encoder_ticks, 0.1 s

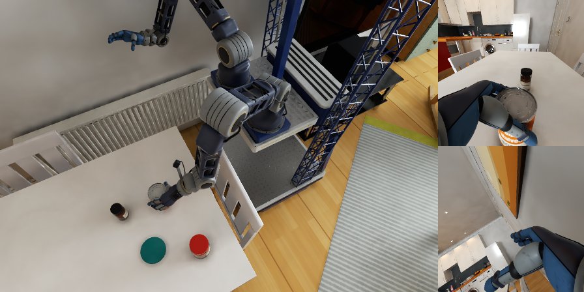R joints 79 52 26 117 104 89 -94, 604 -407 313, 63 75 17, 67 -65 37, 81, tips 13 -10 103, 18 89 104, 3 90 105, -11 90 102. L joints 28 51 7 123 146 49 -120, 719 208 89, 41 -62 -67, -84 -55 0, 81, tips 12 10 103, 18 -88 104, 3 -81 105, -11 -79 102. Torso joints 529. Camera 678 653 1064, -23 -46 -86, -89 46 -1
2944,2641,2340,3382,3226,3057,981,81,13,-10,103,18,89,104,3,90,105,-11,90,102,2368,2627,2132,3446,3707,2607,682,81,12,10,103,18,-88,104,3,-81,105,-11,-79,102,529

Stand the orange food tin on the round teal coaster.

2944,2641,2340,3382,3226,3057,981,81,13,-10,103,18,89,104,3,90,105,-11,90,102,2368,2627,2132,3445,3707,2606,683,19,14,-40,102,17,-61,108,3,-67,104,-10,-80,102,529
